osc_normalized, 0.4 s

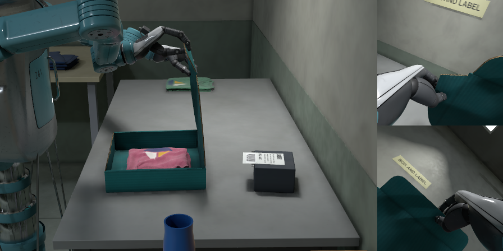R 541 -31 364, 91 2 -42, 42 0 91, 0, tips 15 49 120, 21 61 124, 2 60 126. L 559 156 254, 49 -72 -49, -83 -56 0, 0, tips 14 -42 123, 22 -51 125, 3 -57 125. Base. Camera 533 -1470 681, 1 94 -35, 100 -2 -1

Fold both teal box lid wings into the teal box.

[-0.005, -0.004, -0.011, 0.000, 0.000, 0.000, 1.00, 0.001, -0.009, 0.007, 0.000, 0.000, 0.000, 0.001, -0.012, -0.010, 0.000, 0.000, 0.000, 0.000, 0.000, 0.000, 1.00, 0.000, 0.000, 0.000, 0.000, 0.000, 0.000, 0.000, 0.000, 0.000, 0.000, 0.000, 0.000]
